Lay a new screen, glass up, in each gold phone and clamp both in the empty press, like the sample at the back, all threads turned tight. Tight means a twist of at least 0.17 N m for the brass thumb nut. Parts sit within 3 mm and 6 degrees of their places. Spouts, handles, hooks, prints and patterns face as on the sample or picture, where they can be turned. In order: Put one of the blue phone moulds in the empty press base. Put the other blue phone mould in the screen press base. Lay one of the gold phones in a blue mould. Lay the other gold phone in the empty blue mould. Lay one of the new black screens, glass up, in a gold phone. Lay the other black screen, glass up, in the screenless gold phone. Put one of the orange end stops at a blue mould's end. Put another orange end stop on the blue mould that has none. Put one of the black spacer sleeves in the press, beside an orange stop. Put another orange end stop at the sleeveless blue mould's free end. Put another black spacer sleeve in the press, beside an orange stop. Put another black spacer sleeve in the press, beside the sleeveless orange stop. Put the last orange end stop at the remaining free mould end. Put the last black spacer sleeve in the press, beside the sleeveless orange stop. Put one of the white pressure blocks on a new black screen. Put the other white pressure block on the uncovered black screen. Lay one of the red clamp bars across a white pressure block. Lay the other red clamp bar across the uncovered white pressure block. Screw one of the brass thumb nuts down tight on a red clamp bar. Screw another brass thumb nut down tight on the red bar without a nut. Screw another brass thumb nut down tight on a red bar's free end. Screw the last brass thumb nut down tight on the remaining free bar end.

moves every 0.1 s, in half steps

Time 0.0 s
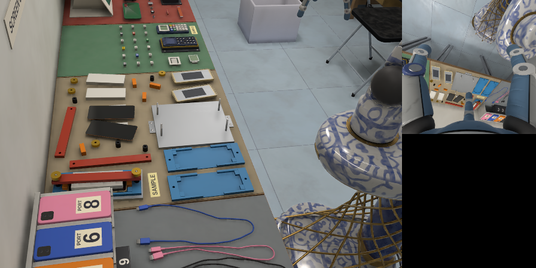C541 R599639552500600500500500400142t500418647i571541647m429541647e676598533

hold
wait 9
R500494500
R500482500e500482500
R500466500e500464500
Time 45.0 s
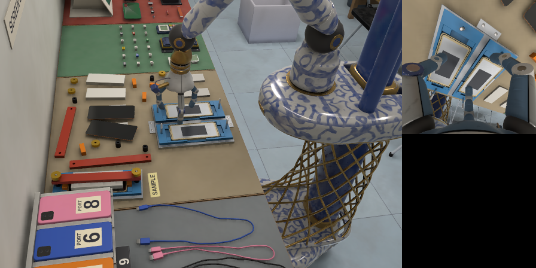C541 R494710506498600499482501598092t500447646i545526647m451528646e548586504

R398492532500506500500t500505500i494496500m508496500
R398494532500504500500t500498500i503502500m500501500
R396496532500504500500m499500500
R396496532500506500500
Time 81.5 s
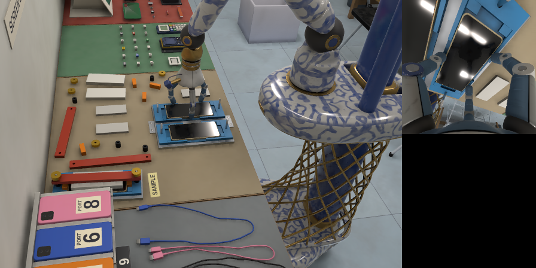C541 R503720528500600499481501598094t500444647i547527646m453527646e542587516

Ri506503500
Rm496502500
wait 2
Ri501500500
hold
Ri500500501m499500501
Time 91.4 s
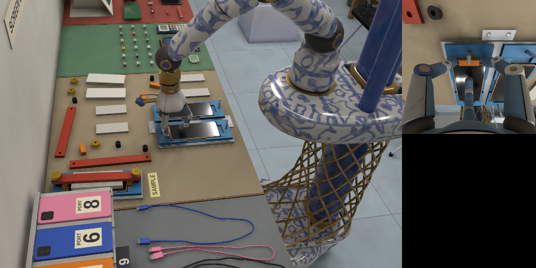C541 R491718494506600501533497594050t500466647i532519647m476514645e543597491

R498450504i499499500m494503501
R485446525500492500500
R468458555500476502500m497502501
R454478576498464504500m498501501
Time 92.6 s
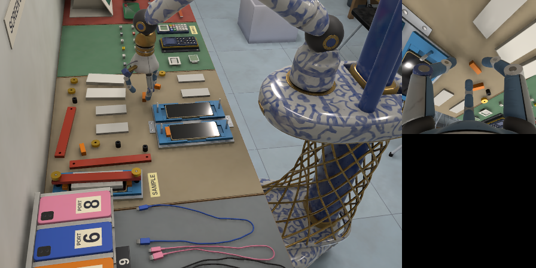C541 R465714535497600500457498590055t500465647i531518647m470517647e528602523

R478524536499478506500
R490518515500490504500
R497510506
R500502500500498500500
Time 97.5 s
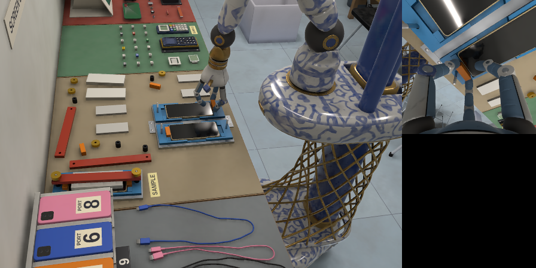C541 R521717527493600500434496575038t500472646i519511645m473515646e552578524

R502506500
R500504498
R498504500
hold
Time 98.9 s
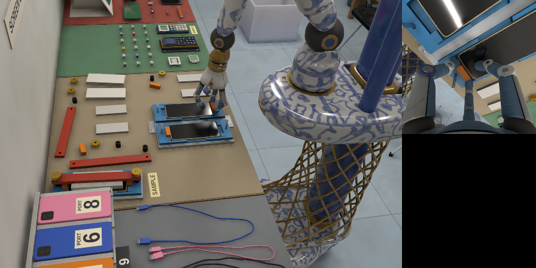C541 R521719527493600499434496575038t500472647i519511645m473516647e550579526

Rt500498500i501501500m499501500
Rt500498500i502501500m498501500
Rt500497500i503502500m498501500
Rt500496500i503502500m497502500
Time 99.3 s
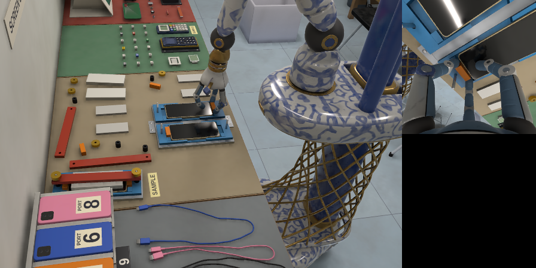C541 R521719527493600499434496575042t500469647i520512645m472517647e550579526

Rm496502500
Rt500497500
hold
R500498500
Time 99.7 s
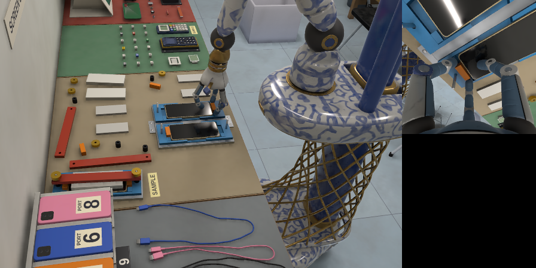C541 R521719527493600499434496575048t500466646i522513645m469518646e550579526

R500488500
R498478504t500502500i501501502m502499500
R480474518500496500500t500508500i499500502m507496500
R458476536500490498500t500511500i499499502m510494500
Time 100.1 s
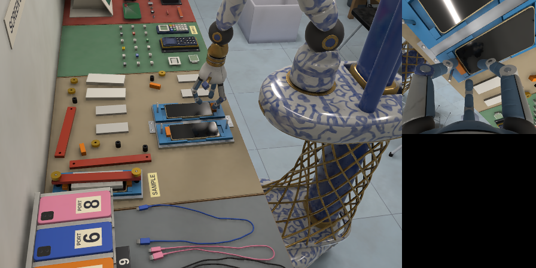C541 R518715530493600499432496573043t500470646i523514646m472517647e553577525

R436486556502486498500t500512500i497498500m510494500
R423494567502482496500t500505500i496497500m509494500
R416500572500480496500t500504500i496497500m504497500
R416502572500480496500t500501500i499499500m501499500
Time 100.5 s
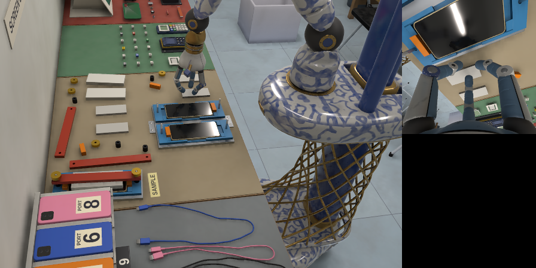C541 R500714544497600499423498563027t500479646i519511647m481511647e547582532

R416504574502480496500t500507498i493496497m507496497e453544527
R418504572502480496500t500501500i499500500m502499500
R419504570502482496500t500505498i493496497m507496497
R416504572502486498500t500497501i502501501m498501501
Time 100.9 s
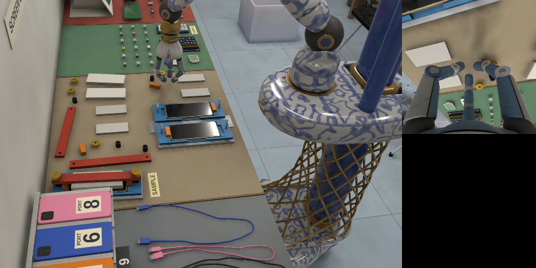C541 R482715560501600500414501551018t500483645i515508645m485508645e536592539

R419506570500492500500t500498501
R429508561500498502500m497502502
R451516543
R474520521
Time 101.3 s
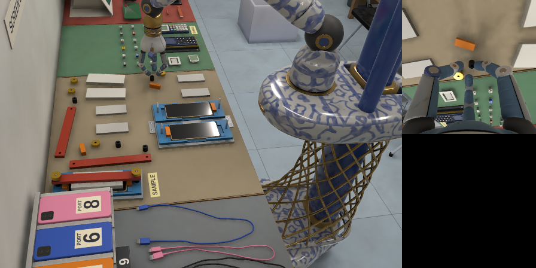C541 R469718571501600499413502550024t500480647i517510646m482510647e529605546

R487512509
R496504502
hold
hold
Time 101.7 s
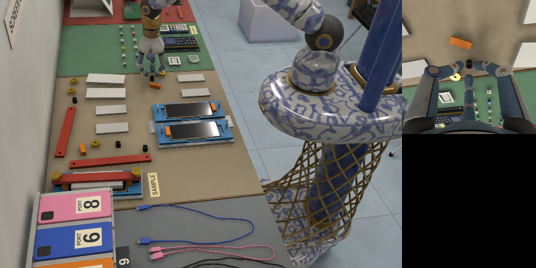C541 R468719572500600499413501550024t500480647i517510646m482510647e528607547

hold
R500504500
R500508500502500500500
R500514500
R500518500
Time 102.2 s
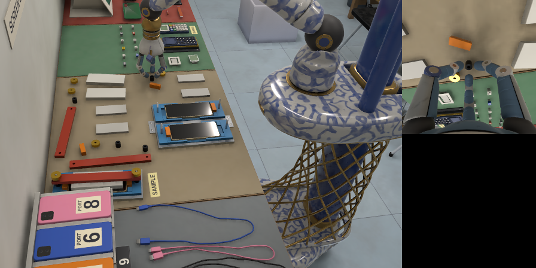C541 R468721572500600500413500550024t500480647i517510646m482510647e527608547

R500516500
R500512500
R500506500
hold
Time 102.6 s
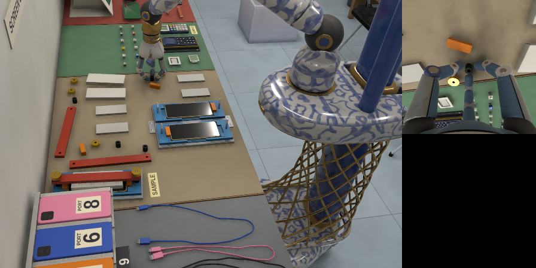C541 R468724572500600500413500550024t500480647i517510646m482510647e526610547

R500500500t500503500i498499501m503498500
Rt500505500i497498501m505497500
Rt500505500i496498500
Rt500505500i495497500m505497500
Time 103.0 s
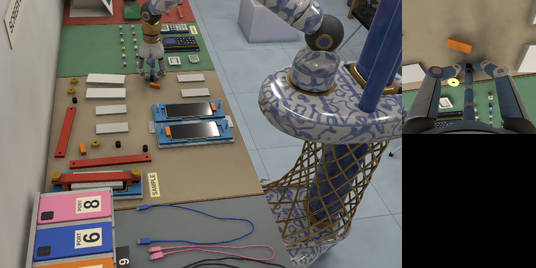C541 R468724572500600500413500550016t500485647i515508647m486508647e526610547

Rt500501499i498499499m502499499
Rt500505498i493496497m506496497
Rt500508496i489494494m511494494
Rt500511495i486492492m514492492
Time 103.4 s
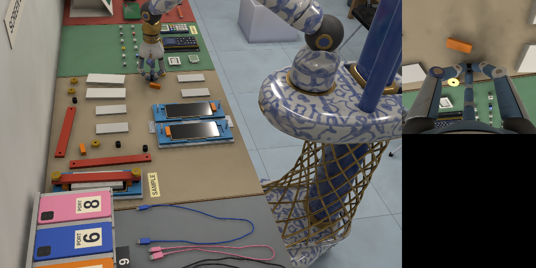C541 R468724572500600500413500550011t500487646i512507646m489506646e526610547

hold
Ri488493493m512493493
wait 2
R502490498
R506478497
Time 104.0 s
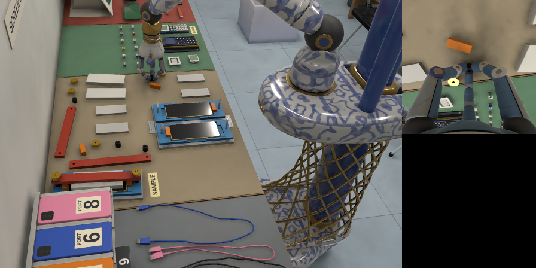C541 R468723572500600500413500550010t500487646i512507646m489506646e526609547

R520474486
R535476473
R552476459
R568476449500498500500
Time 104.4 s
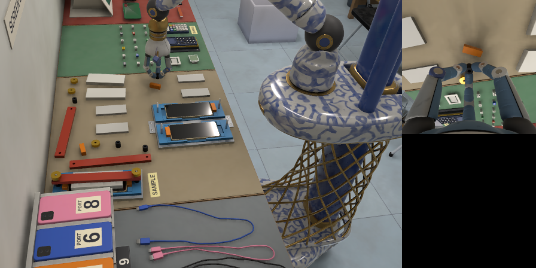C541 R475717566500600501413500550010t500487646i512507646m489506646e531600543

R574476441500486500500
R576476439498472498500
R576478439498466498500
R576478439500464498500
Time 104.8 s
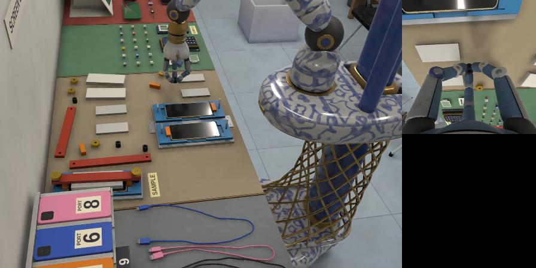C541 R492712553499600500406499534010t500487646i512507646m489506646e542587538

R578478440500462498500
R578478440500462498500
R576478439500462498500
R574480439498462498500
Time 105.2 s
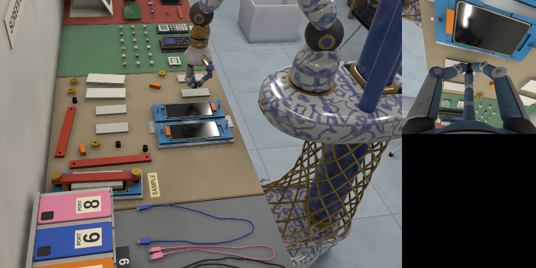C541 R510707540499600501400499506010t500487646i512507646m489506646e554576533

R570484443498464498500
R565490450500468498500
R544502466500480498500
R522510482500490498500
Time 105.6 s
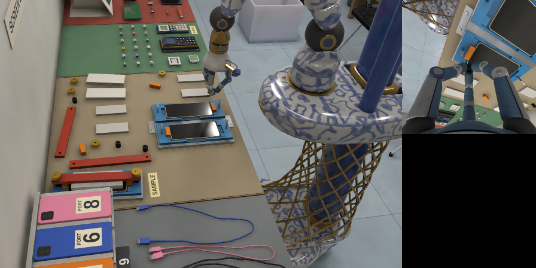C541 R523706530499600501401499483010t500487646i512507646m489506646e563571529

R507510493498496498500
R502504498498498498500
hold
R500500500
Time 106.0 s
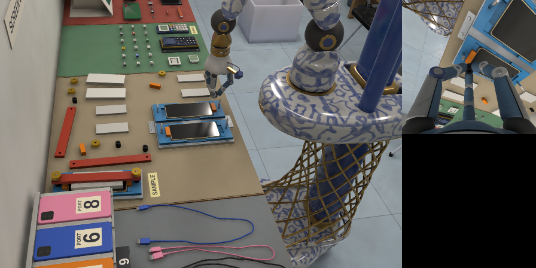C541 R524707529500600500402500481010t500487646i512507646m489506646e562572529

hold
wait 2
B494501500
Ri488492492m511493493 B488502500
B487502500
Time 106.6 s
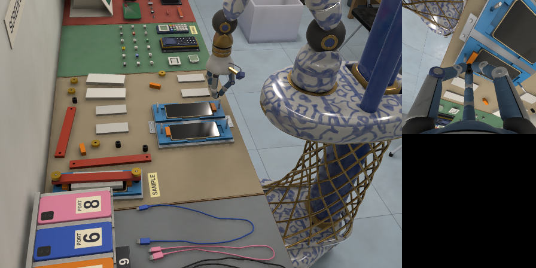C541 R527707529500600500402500481010t500487646i512507646m489506646e565572529

hold
hold
hold
hold
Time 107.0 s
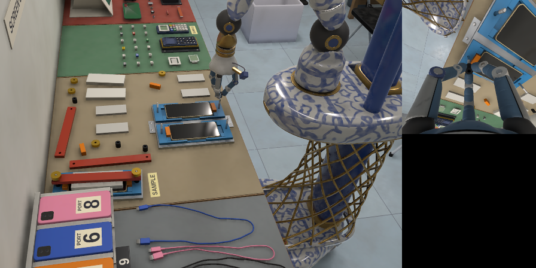C541 R528707529500600500402500481010t500487646i512506645m489506646e566572530

hold
hold
hold
R500502500
